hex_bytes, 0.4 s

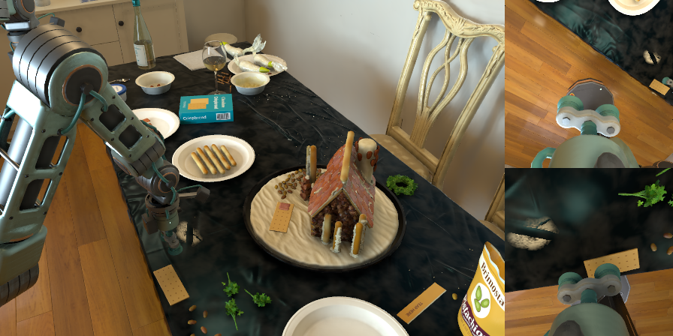R -200 722 718, 2 100 -1, 50 -1 -87, 40. L -490 446 959, 9 100 0, 69 -6 -72, 40. Camera 802, -1 58 81, 100 2 0

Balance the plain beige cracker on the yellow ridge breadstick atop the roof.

7289F2821800800800000800800800800800800000
